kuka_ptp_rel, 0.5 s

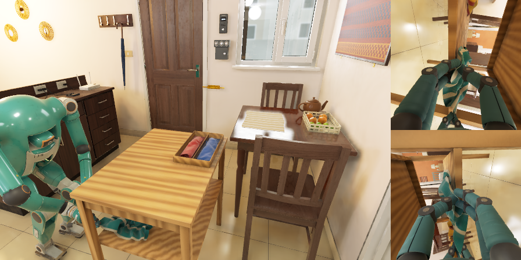R joints 74 26 -112 74 -33 -88 -42, 518 -105 450, 98 1 -22, -22 0 -98, 0, tips 0 -4 146, 12 4 148, -12 4 147. L joints 36 11 -41 69 -91 -46 -66, 522 71 451, 98 -1 -20, 20 0 98, 0, tips 0 10 146, 12 0 147, -12 -1 147. Torso joints 291. Base. Camera 1295 -756 1356, -29 87 -39, 95 31 -1

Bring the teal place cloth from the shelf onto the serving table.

R: PTP_REL {A1 1.35, A2 5.43, A3 -2.36, A4 15.32, A5 -0.62, A6 -9.23, A7 -3.71}
L: PTP_REL {A1 -8.14, A2 1.60, A3 0.27, A4 14.54, A5 2.81, A6 0.08, A7 -10.16}
